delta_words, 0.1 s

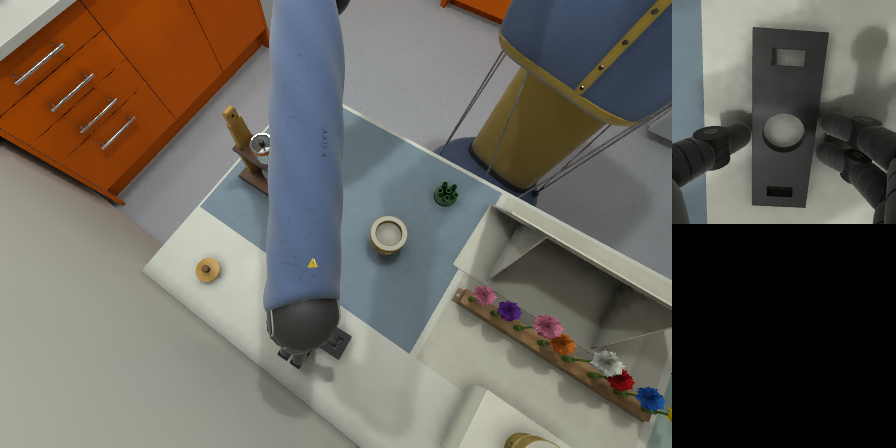R -85 766 17, 1 100 -1, -52 0 -86, 60, tips 0 -41 169, 15 41 172, -15 41 172. Base. Camera 782, -4 94 33, 100 4 0

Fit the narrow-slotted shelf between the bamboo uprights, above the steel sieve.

R down 5 close 6t500502493i500497493m500497493 B500500500
